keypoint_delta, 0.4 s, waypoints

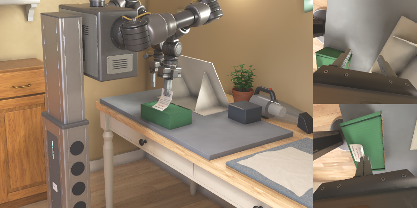R 58 567 2036, -9 99 -8, 77 12 63, 0. L 23 578 2250, 0 100 0, 72 0 70, 80. Base. Camera 733, 0 29 96, 100 -1 0

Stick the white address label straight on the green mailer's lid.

R521539517490496492482497486 L500500500 B500500500
